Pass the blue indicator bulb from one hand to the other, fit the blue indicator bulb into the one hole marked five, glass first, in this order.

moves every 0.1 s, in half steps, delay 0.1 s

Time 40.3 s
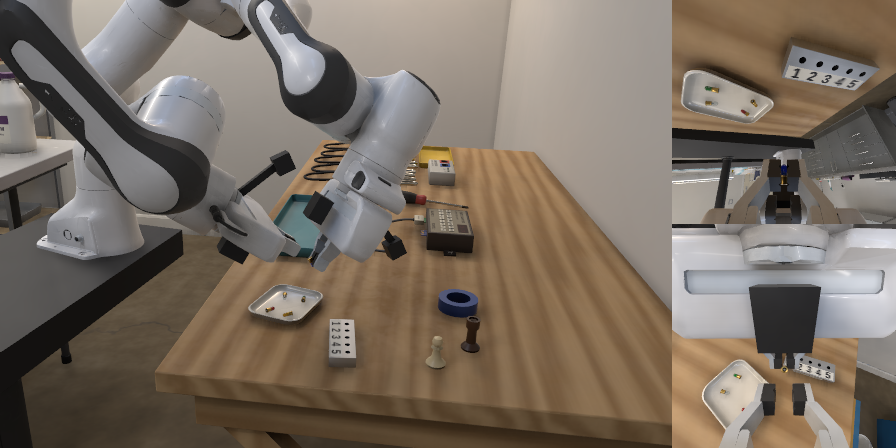C520 R488582444582553520529492405014e382480393 L494589445452585478529492405005e441498536

R501500501501500499500
hold
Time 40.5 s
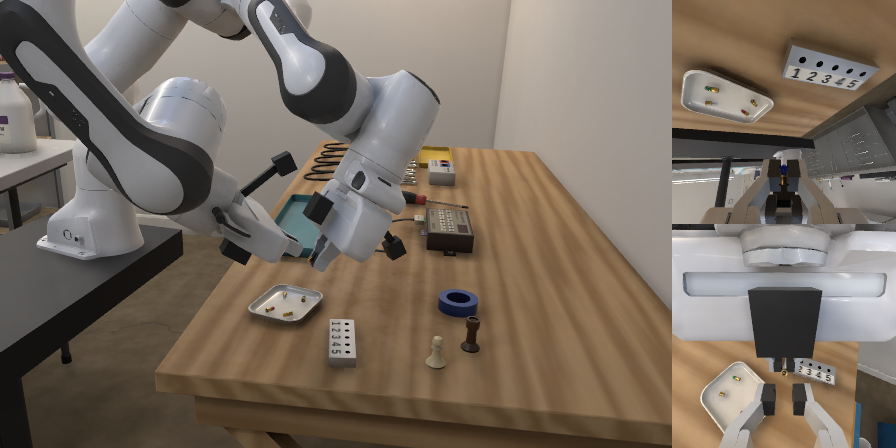C520 R488582444583552521529492405014e382480393 L494589445452585478529492405005e441498536

hold
hold
R503502500
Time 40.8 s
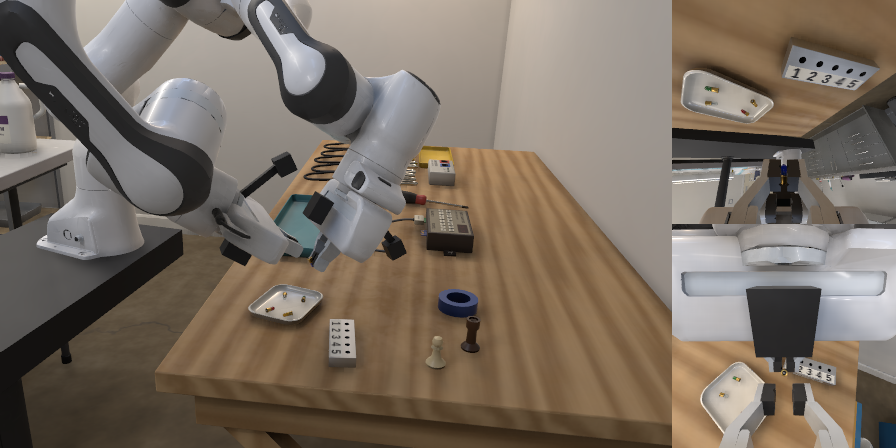C520 R488582444583552521529492405014e382480393 L494589445452585478529492405005e441498536

R506504500
R511508503
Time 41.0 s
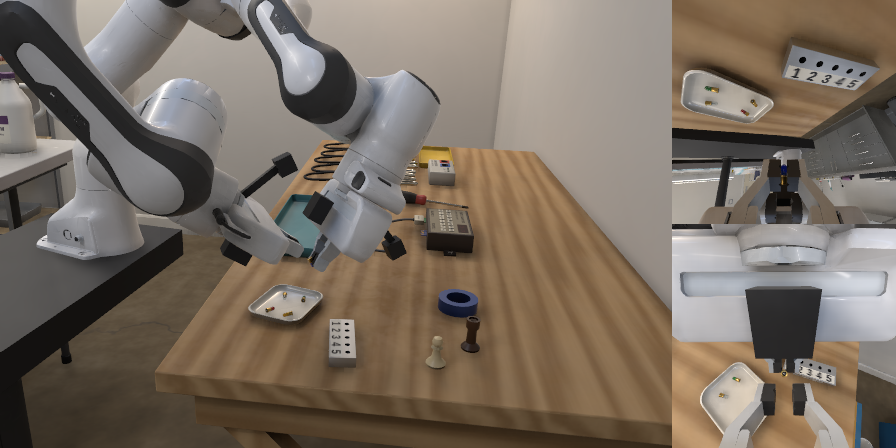C520 R489582444583553521529492405014e383480393 L494589445452585478529492405005e441498536

R517510503
R518508504
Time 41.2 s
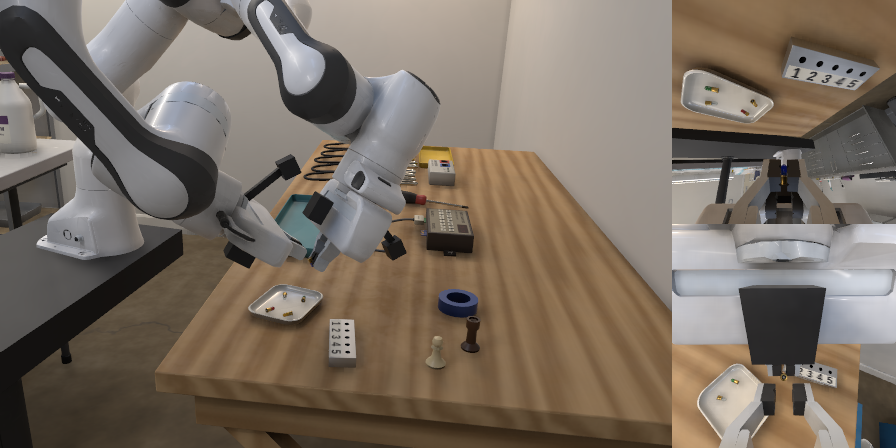C520 R490583445583553521529492405014e384482393 L494589445452585478529492405005e441498536

R514508503
R510506504
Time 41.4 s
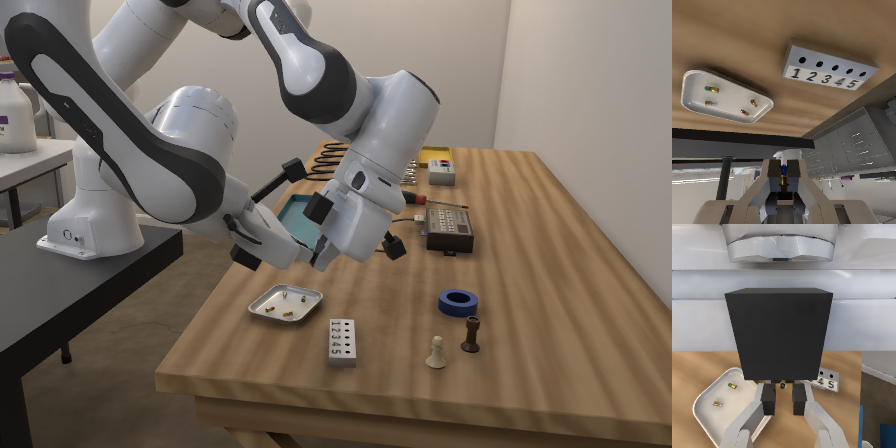C520 R492584445583553521529492405014e386483393 L494589445452585478529492405005e441498536

R507504501
R504504501
